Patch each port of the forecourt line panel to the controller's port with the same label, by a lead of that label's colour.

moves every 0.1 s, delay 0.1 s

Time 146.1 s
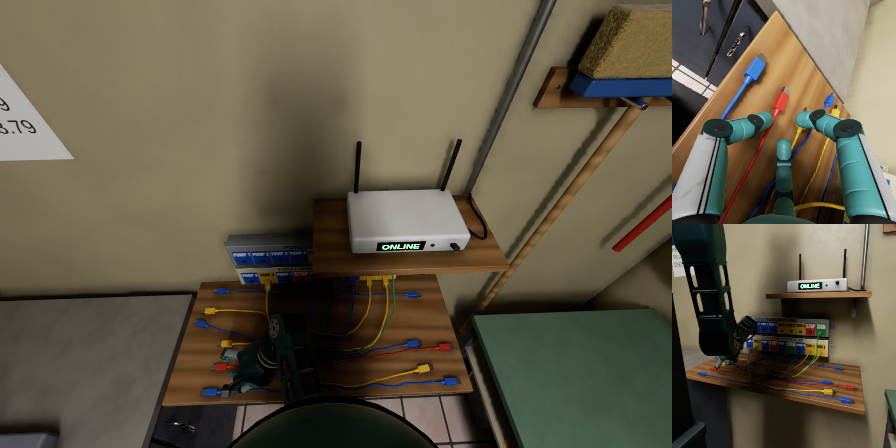C547 R431696313431568523494463593033t500476652i521512652m479512653e491649254

R487506501499499501500
R479508502499498501500
R477510502500498500500
R480512502500498500500
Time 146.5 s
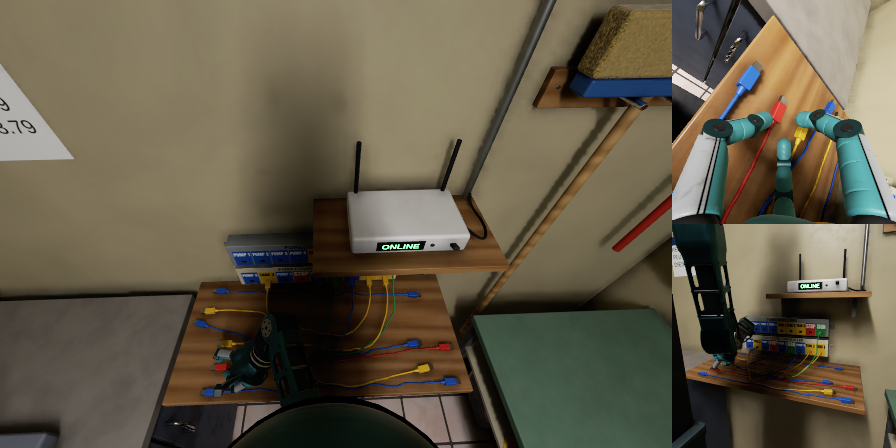C547 R425698314430568521493464593033t500476652i521512652m479512653e490649257

R487513501
R494512501
R498508501
R500505500t500503500i498499500m503498500
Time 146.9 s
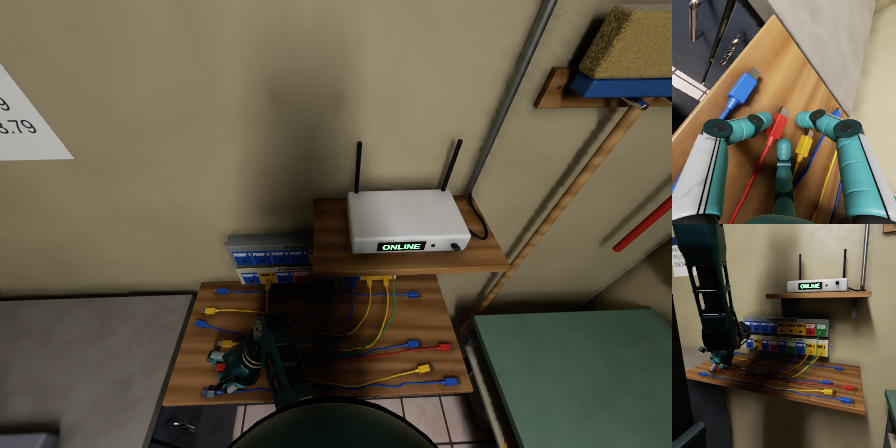C547 R420703314429568520492464593033t500476652i521512652m479512653e487648260

R500504500t500504500i496498500m505497500
R500504500t500504500
R500504501t500504500i496498500m505497500
Rt500504501i496498500m505497500
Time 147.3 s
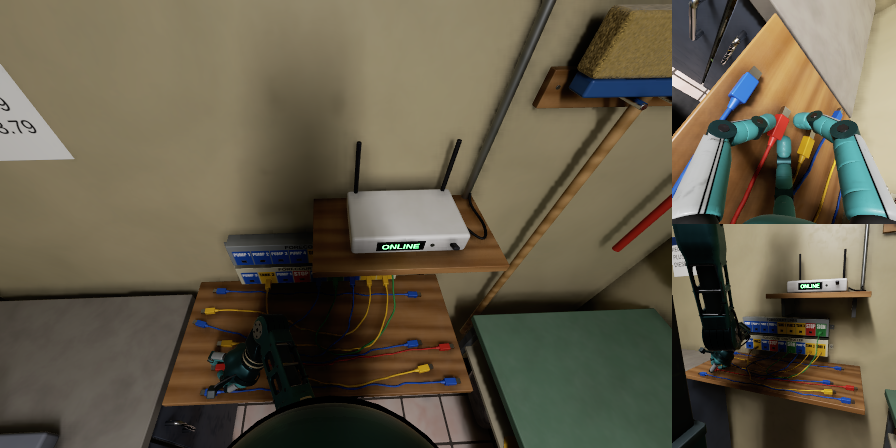C547 R420704314429568520492464593023t500481652i518511652m483510653e487648260

Rt500498501i496498500m501500500
Ri496498500
Ri496498500
Ri496498500
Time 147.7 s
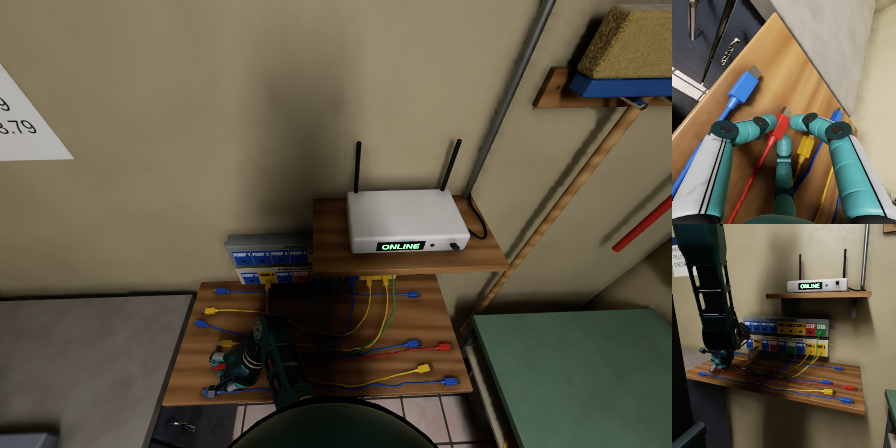C547 R420704314429568520492463593019t500482652i514508652m484509653e487648260

R500503500i496498500
Ri496497500
Ri496497500
Ri495497500
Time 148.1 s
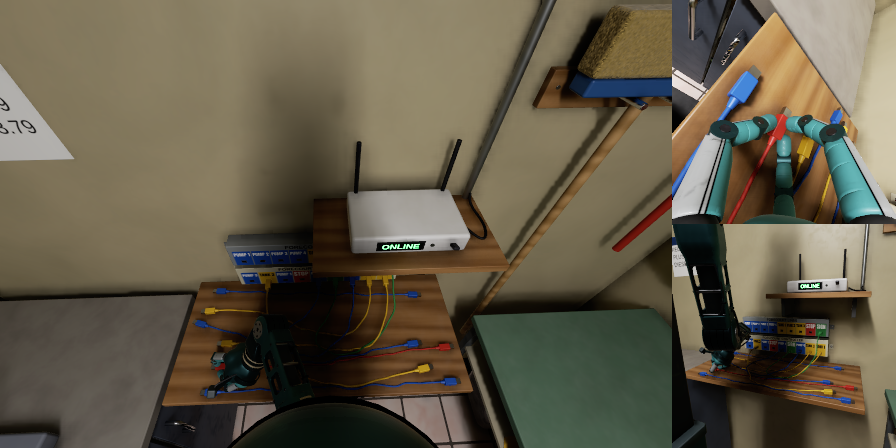C547 R420704315429568520492464593015t500482652i509505653m484509653e487648260

Ri495497500
Rt500502500i497498498m504497498
Rt500505498i494496495m509495496
Ri495497495m508495496
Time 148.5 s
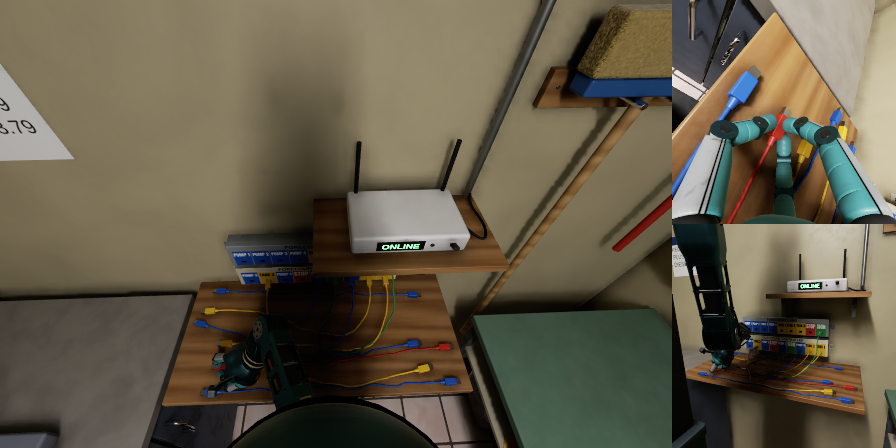C547 R420704314429568520492464593012t500482652i506504653m485509652e487648260

R500502500t500505498i494496496
R500500500t500506498i493496496m508495496
R500496500t500507497i493496496m509495495
R500492500m509494495
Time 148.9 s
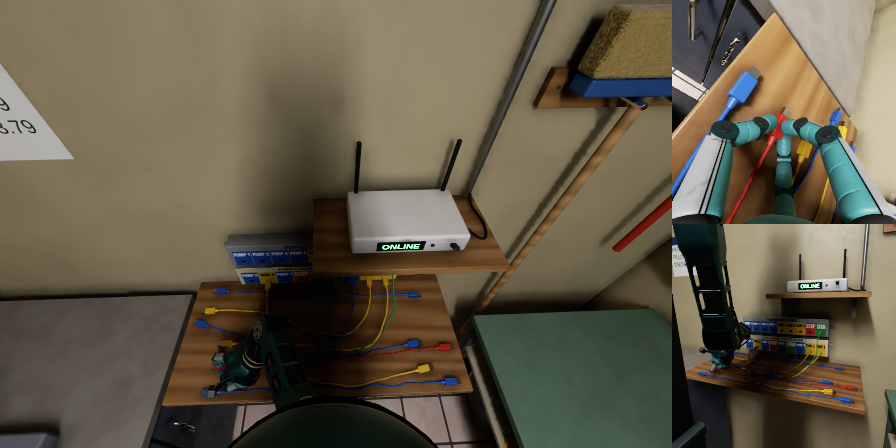C547 R420703314429568520492464593009t500483652i504502650m486508652e487648260

R500487500t500506497i499499499m507495496
R500486500
R500487500i500499500m507495497
R500490500m507495497
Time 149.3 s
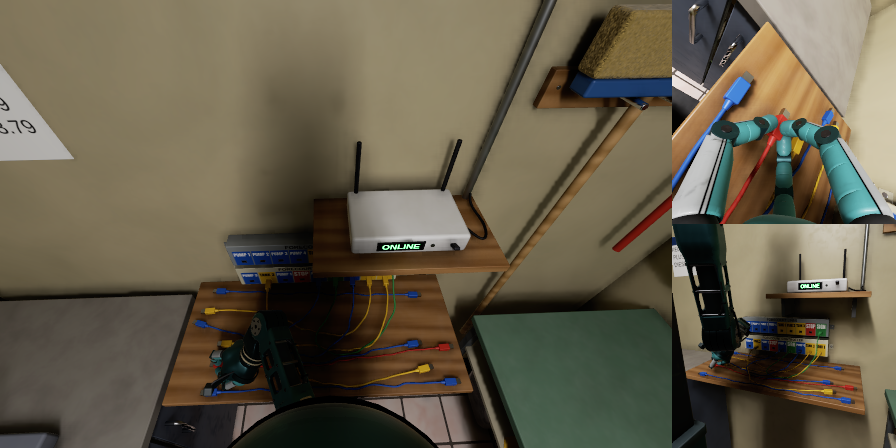C547 R420698314429568520492464593008t500483652i503502650m486508652e487648259

R500494500i500499500m507495496
Ri500499500m507494496
Ri500499500m507494496
Ri500499500m506494496
Ri500499500m506494496
R500500501t500510495i496496497m511491493
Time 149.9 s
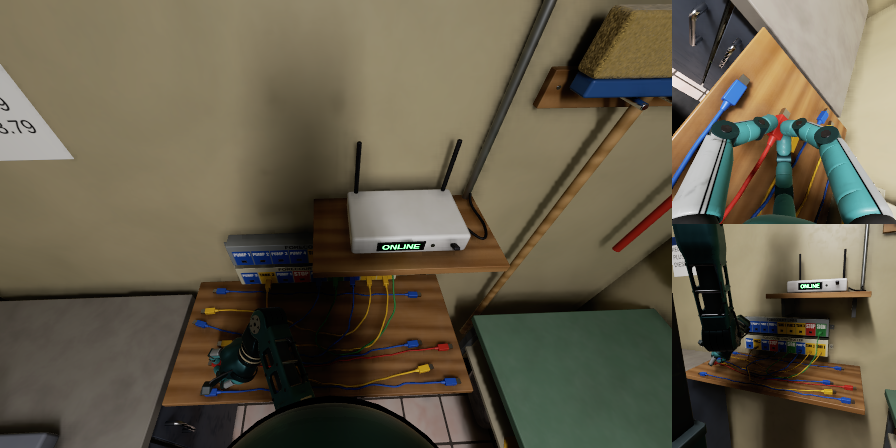C547 R420695314429568520492464593008t500483652i503502650m486508652e488648259

R499498503500501500500t500513493i493494495m514489491
R499492506500505500500i493494495m514489491
R498484510500510501500i494495495m514489491
R498479513501514502500i494495496m514489491
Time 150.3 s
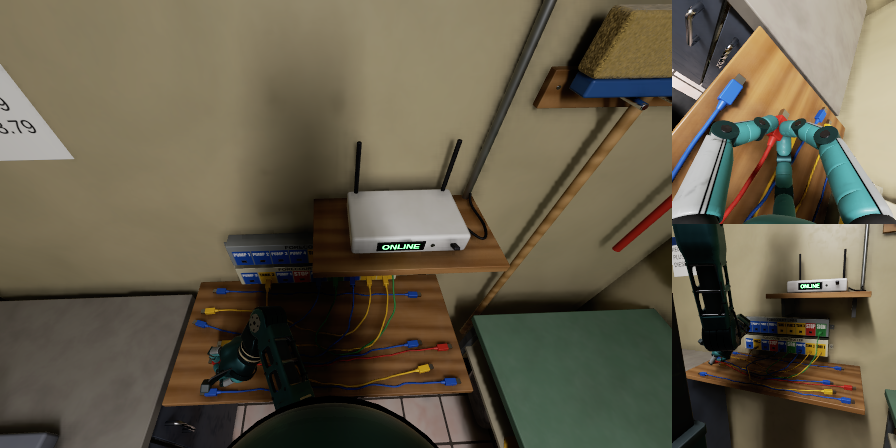C547 R420694316430568522494464593007t500484651i502501650m487508651e487648259

R499478514501516502500i494495496m514488491
R501480515502518502500i495495497m514488491
R503481518502518503500i495495497m514488491
R506482521502518503500i495495497m514488491
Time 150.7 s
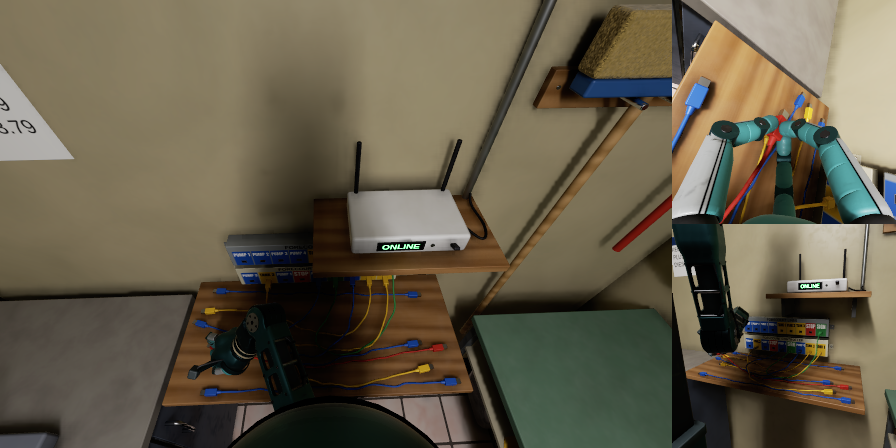C547 R420685322435566538516462591006t500484651i502501650m487508651e489648257

R508484524502518503500t500513494i496495497m514488491
R511487527503518502500t500513493i496495497m514488491
R514489529503518502500i496495497m514487491
R518491530504518502500i496495497m513487491
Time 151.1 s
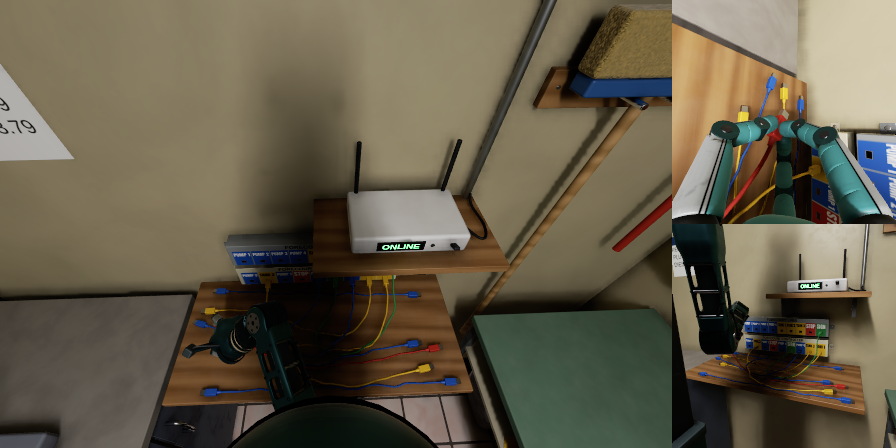C547 R424678332445562556539461583006t500484651i502501650m487508651e489649255

R521494531504518502500i496495497m513487491
R525497531504518502500i497495497m513487490
R528500530504519502500t500514493i497496497m513487490
R531504527504519502500i497496498m513487491
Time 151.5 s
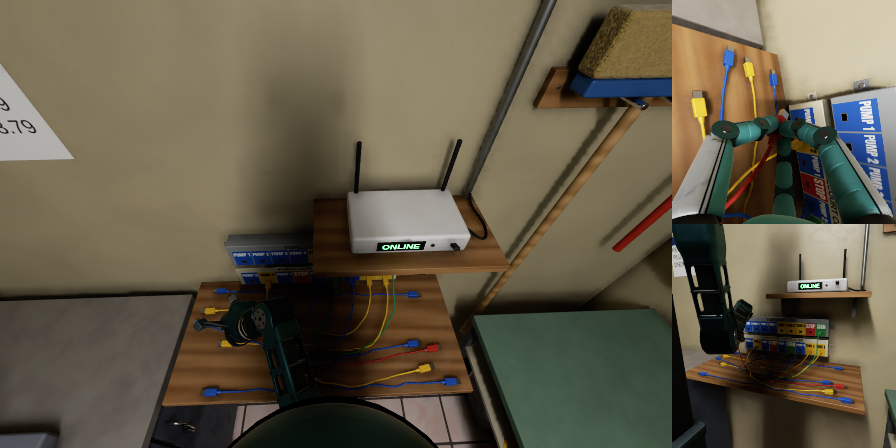C547 R432674345459558571560458568006t500484651i502501650m487508651e490649256

R533508524504518501500t499515492i496495497m514486490
R535511520504518500500t499514493i497496498m513487491
R537514515504519500500i497496498m513486491
R538517510504519500500t499516491i495494496m515485489
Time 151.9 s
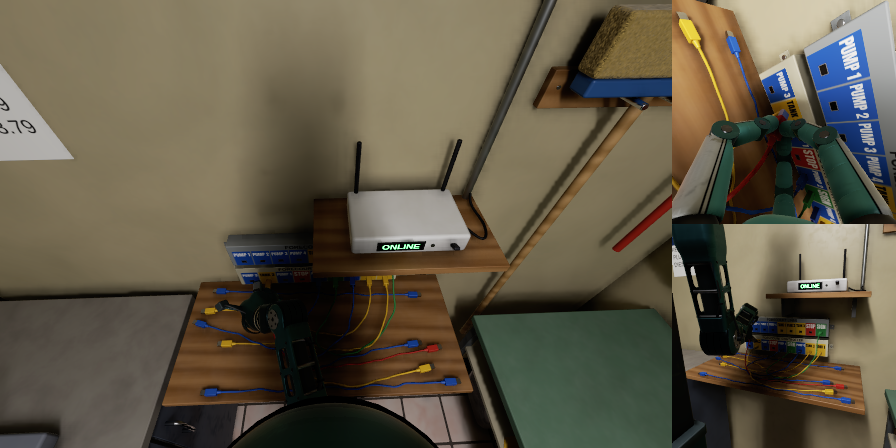C547 R447676355478553582576456548006t500484651i502501650m487508651e492649254

R538520505503518500500i497495497m514486489
R537522502503517500500t499515492i498496498m513486490
R534523501502516500500i498496498m513486490
R526521501502513500500i498496498m513486490
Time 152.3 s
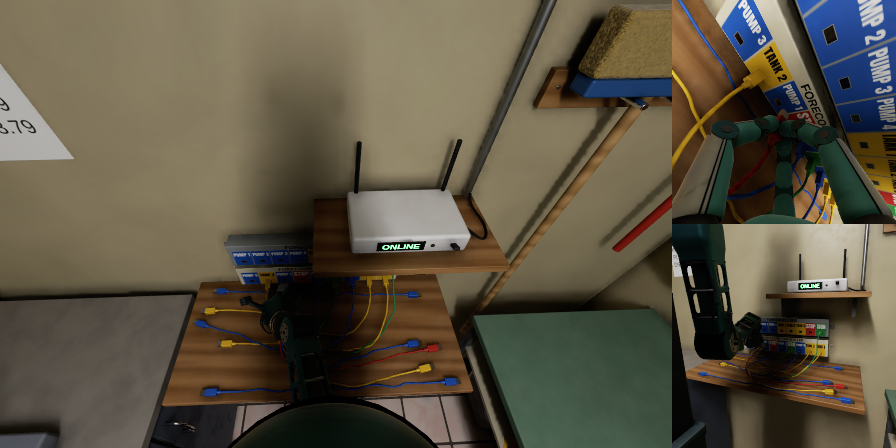C547 R463684358500549587586455525006t500484651i502501650m487508651e494650248

R516514502501508499500i498496498m513486490
R507508502500504499500i498496498m513486490
Rt499515492i498496498m513486490
Ri498496498m513486490
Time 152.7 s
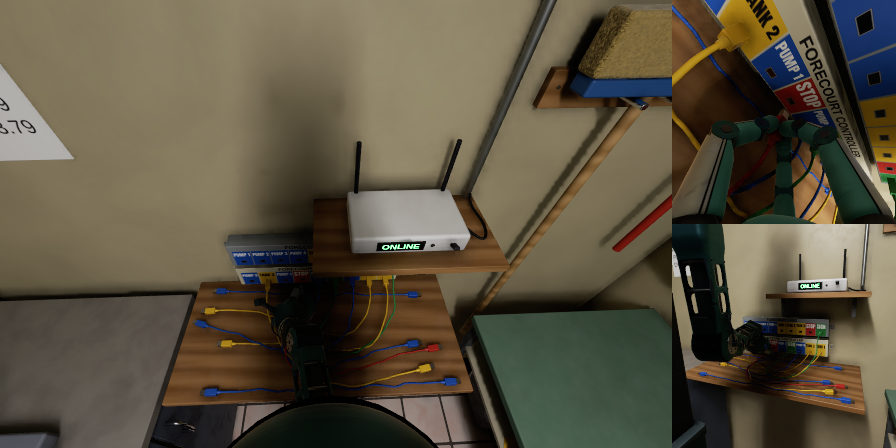C547 R471689359512548587588454513006t500484651i502501650m487508651e494650246

Ri498496498m513485490
Ri498496498m513485490
R500501501i498496498m513485490
R500501504500501500500i498496498m513485490
R499501509i498496498m513485490
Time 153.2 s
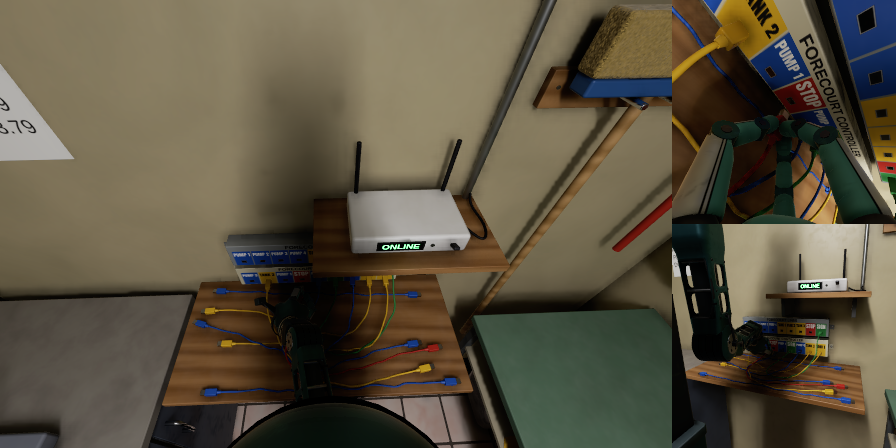C547 R471689359512548587588454513006t500484651i502501650m487508651e494650247

R499500513500502501500i498496498m513485490
R499500514i498496498m513485490
R500501512i498496498m513485490
R500501509t499516491i498496498m513485490
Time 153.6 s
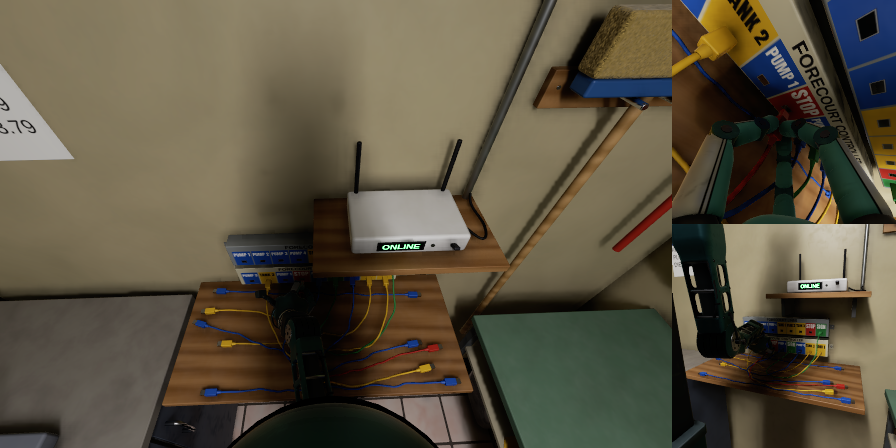C547 R471689364514548587588455511006t500484651i502501650m487508651e493649251

R500502506i498497498m513485490
R500501504i498497499m512484490
Rt499516491i498496498m514484489
Rt499518490i496495497m516482487
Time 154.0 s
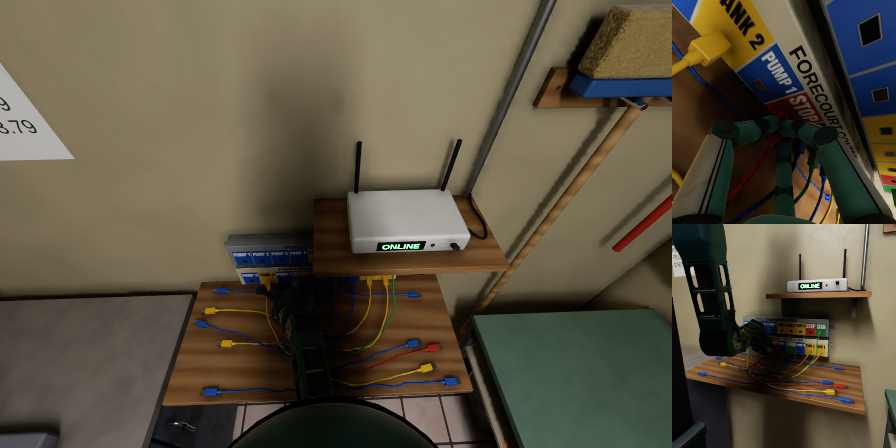C547 R471689366514548587588455511006t500484651i502501650m487508651e493649254

Rt499519488i494494495m518481485
Rt499520488i493493495m519481484
Rt499519489i493493495m519481484
Ri494494496m519481485
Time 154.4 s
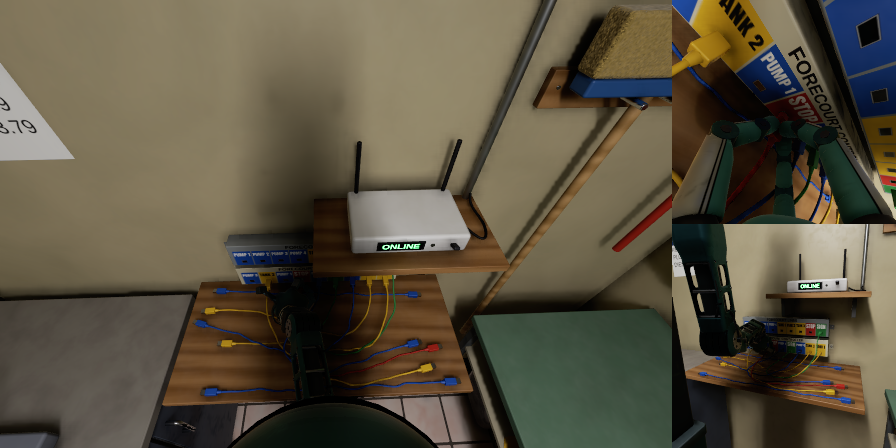C547 R471689366514548587588455511005t500485650i502501649m487507651e493649254

Rt499519489i494494496m518481485
Rt499519489i494494496m518480485
R500502503t499519489i495494496m518480485
R500502505t499519489i495494496m518480484
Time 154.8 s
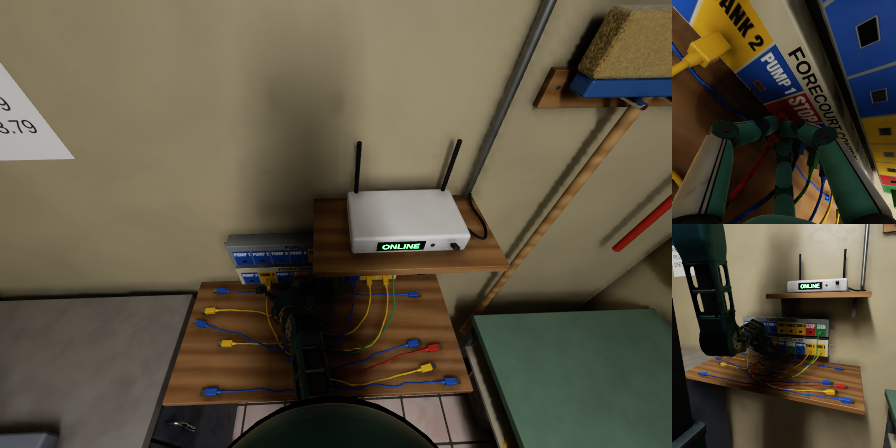C547 R471689366514548587588455511005t500484650i502501650m487507651e493649254

R501502507t499519489i495494496m518480484
R501502508t499519489i495494496m518480484
R501502510t499519489i495494497m518480485
R500502512t499519489i495494497m518480485
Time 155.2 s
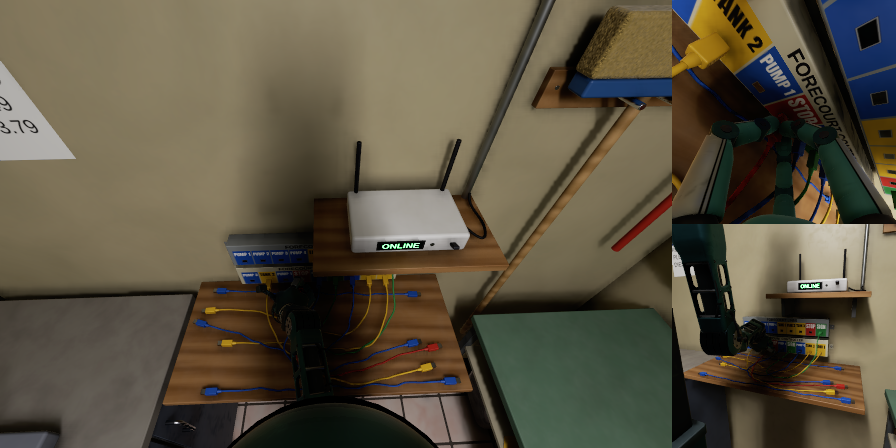C547 R471689368514548587588455511005t500485650i502501650m487507651e493649256

R501502510t499519489i495494497m518480485
Rt499519489i495494497m518480485
R501502509t499519489i495494496m518480485
Rt499519489i496494496m518480485
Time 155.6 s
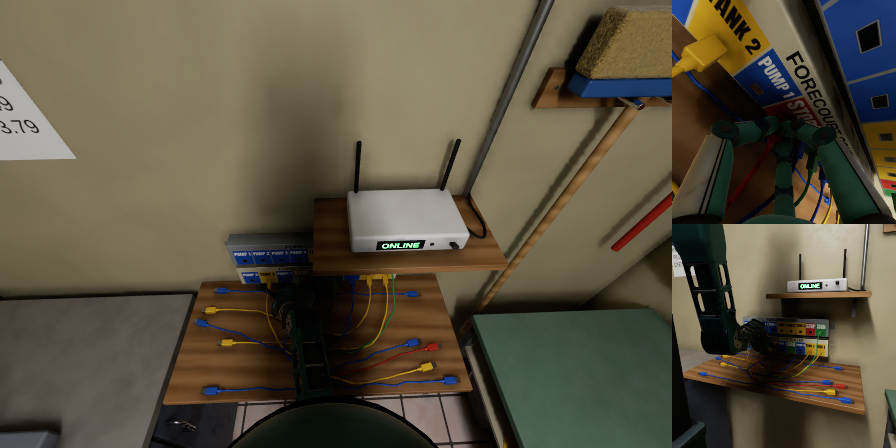C547 R470689369514548587588455511005t500485650i502501650m487507651e492649258

Rt499519489i496495497m518480485
R501502506t500510495i498497499m510490494
R501502502t500500501i500500501m500500501
R501502499t500499500i501500500m499500500
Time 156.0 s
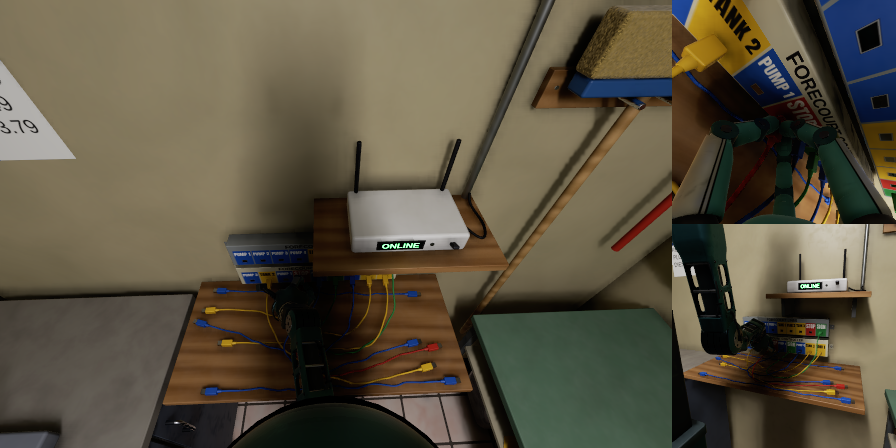C547 R470689368514548587588455511006t500484650i502501650m487508651e492649257

R501502499t500499500i502501500m499501500
R501504496504499500500t500499499i502501500m499501499
R500507489511497499500t500498499i503502500m498501499
R500510483517495499500t500498499
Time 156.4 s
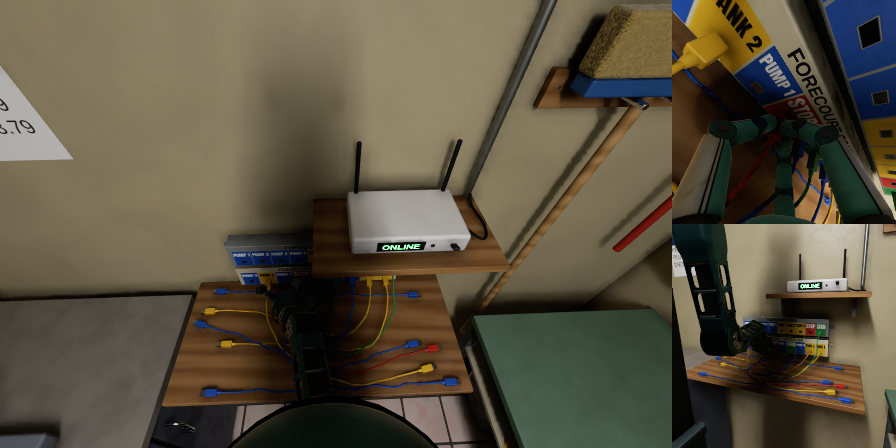C547 R471690366513545588588454510011t500481651i504502650m485509651e493649253

R500510481520495500500i502501500
R501510485519495500500t500500502i503502502m501500502
R501508490517496499500m500500502
R501506495515496499500t500501502m501499502
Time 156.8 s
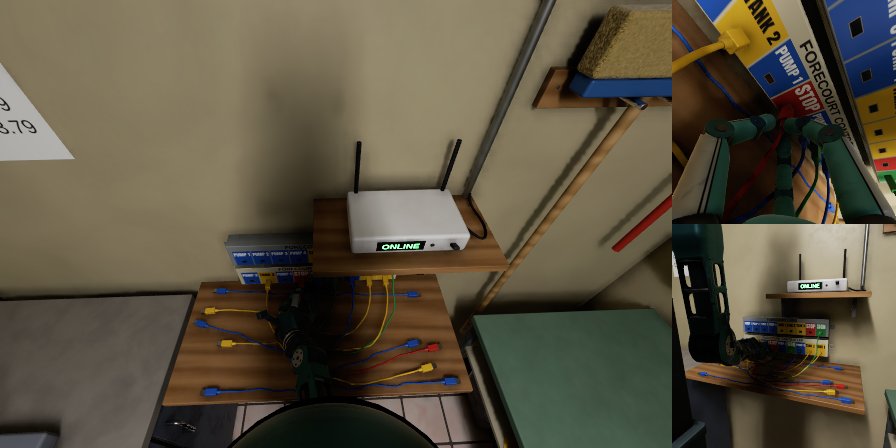C547 R470692360507520598587452504016t500480651i508505652m484509652e495650245

R502505497510497499500t500504500m503498500
Rt500505500m504498500
Rt500505500m504497500
Rt500504500m504498500
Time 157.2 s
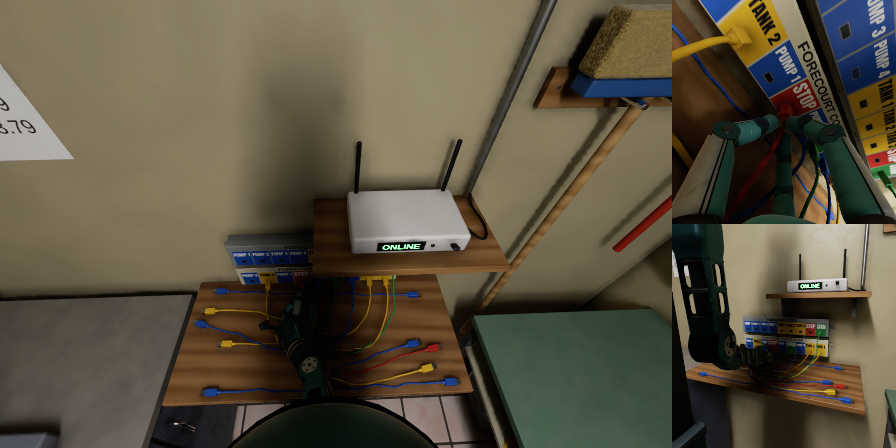C547 R471693359504509600587450501011t500484652i509505653m487508652e495650244

Rt500505500m504498500
Rt500505500m504497500
Rt500505500m504497500
Rt500505500m505497500
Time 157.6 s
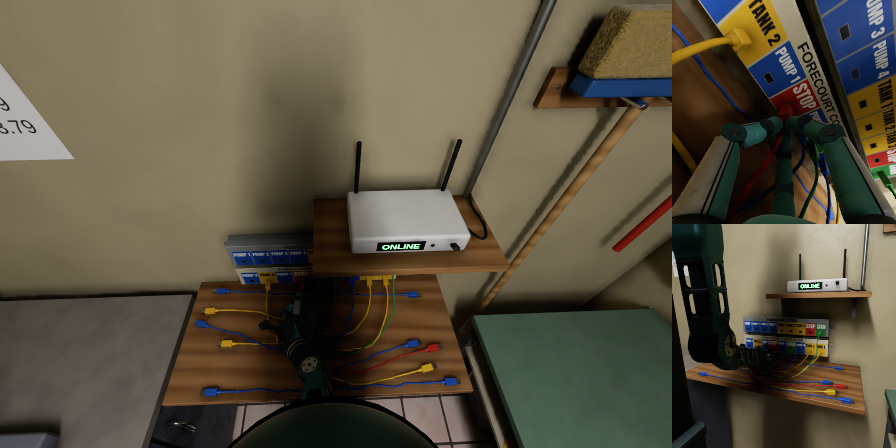C547 R471693359504509600587450501004t500490652i510505653m491505653e495650244

Rt500505500m505497500
Rt500501499m506497499
Rt500504498i497498499m505497498
Rt500512494i487493493m514492491
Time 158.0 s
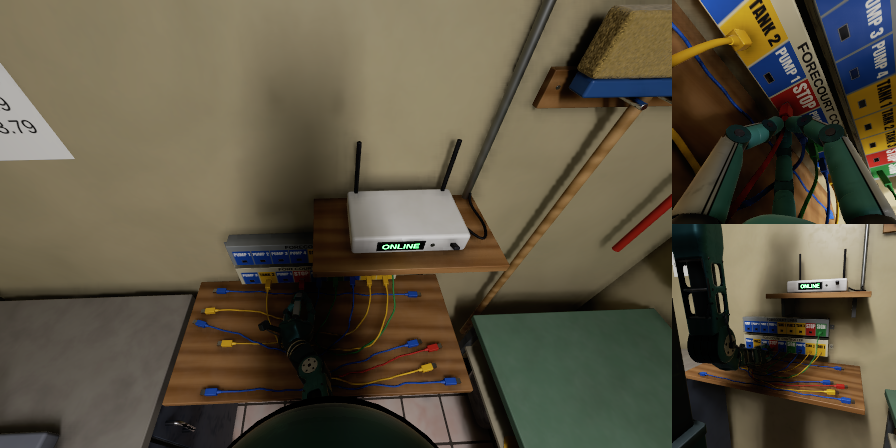C547 R471693359504509600587450501002t500490654i510506653m494504654e495650244

Rt500520490i479488486m522487484
Rt500522487i475486482m526485479
hold
hold
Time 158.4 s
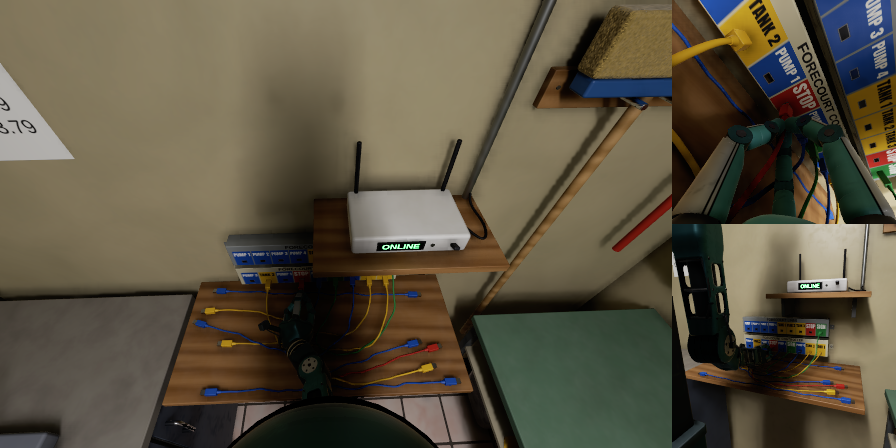C547 R471693359504509600587450501000t500494652i508505652m494503653e495650244

hold
R500502502
R499502504
R499501507
R500501511
R500501514
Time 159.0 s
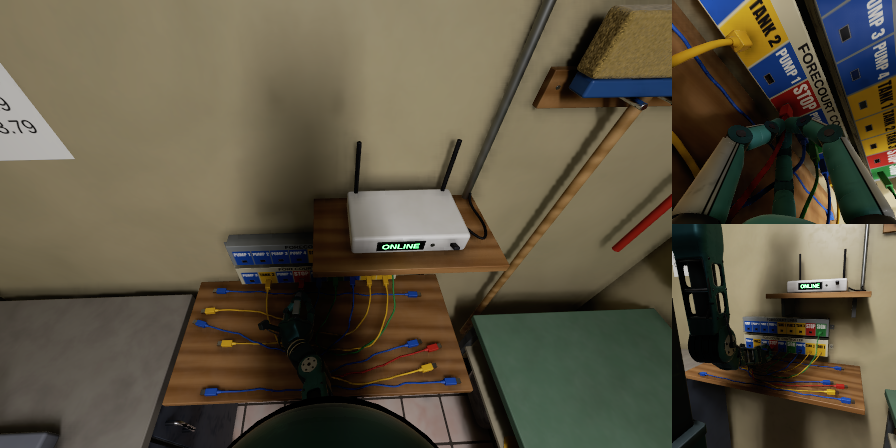C547 R470693359504509600587450501000t500494652i508505652m494503653e495650245

R501500518t500518489i477487484m524486482
R501500520501501500500t500514492i482490488m519489486
R501499523t500510495i487493493m514492491
Rt500505497i492496496m509495495
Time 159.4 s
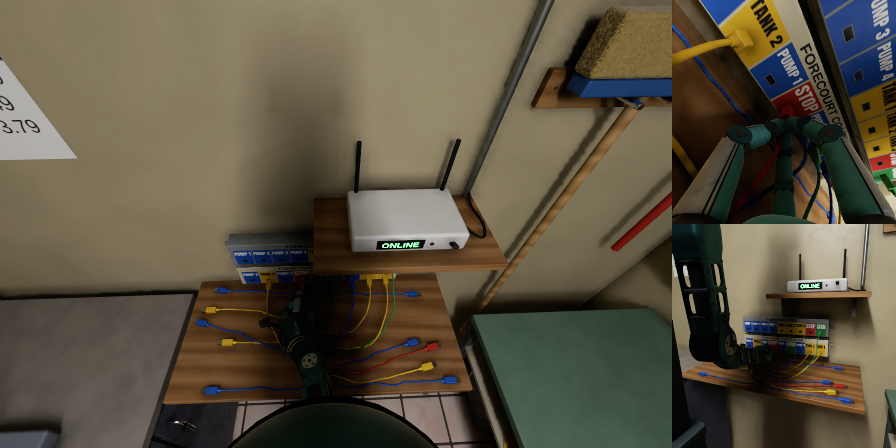C546 R470693362504509599587450502000t500494652i508505652m494503653e495650249

hold
Rt500506498
hold
hold
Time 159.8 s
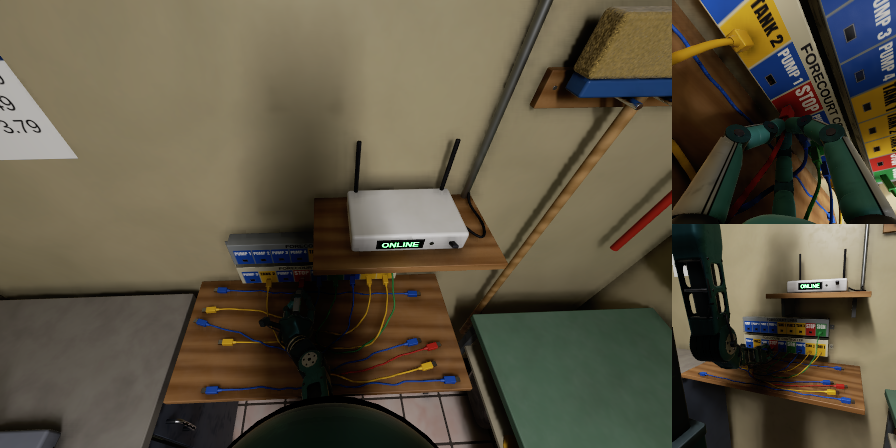C546 R470694363504509599587450502000t500494651i509505651m494503652e494650250

R502497522
R503497522
hold
R503497522
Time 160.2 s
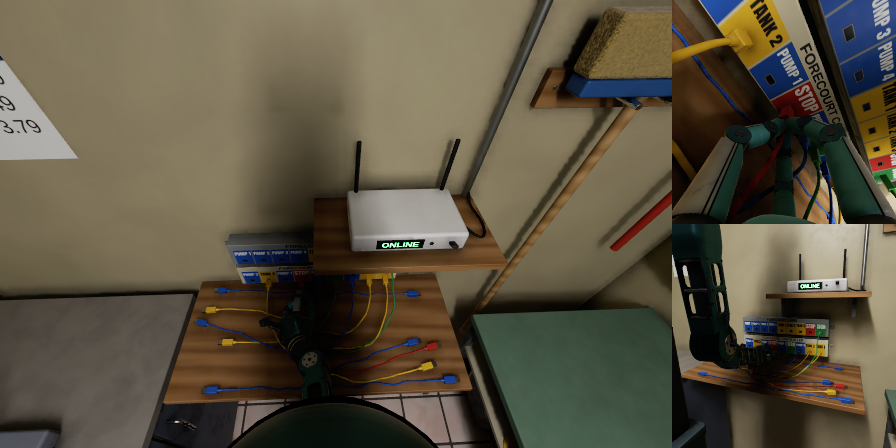C546 R470693363503510599587450502000t500494652i509505652m494504653e495650250

hold
hold
hold
hold
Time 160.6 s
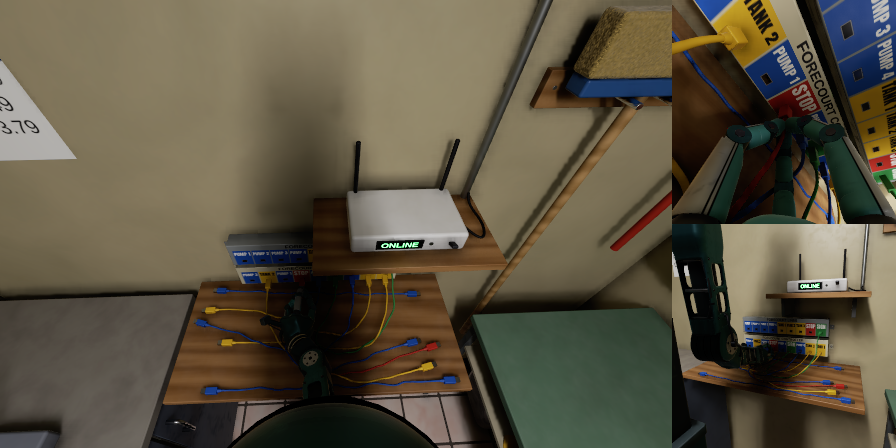C546 R471693363504509599587450501000t500494652i509505652m494504653e494650249

hold
R500499510
R500499503
R500500501t500501499i496498498m504498497
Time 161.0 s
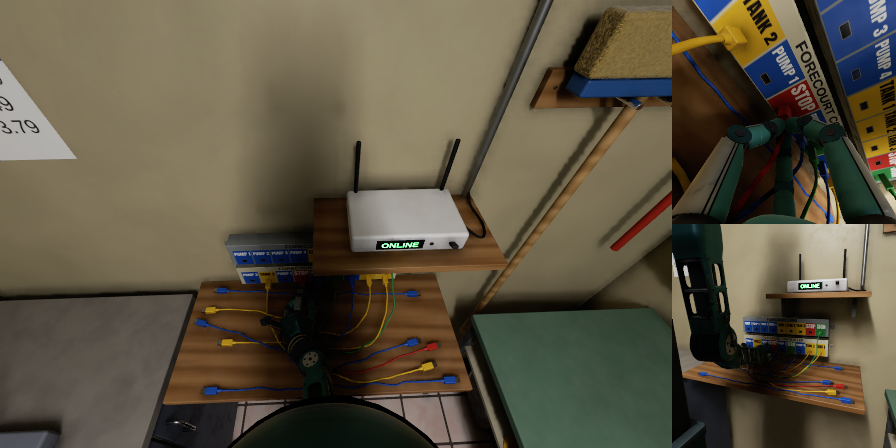C547 R471693362504509600587450501000t500493652i509505652m494504653e494650248

R500500499t500492500i504502500m495503499
R500500497t500486500i509505500m488507499
R500500495t500487500i510506501m487507500
R500502491i507504501m488507501
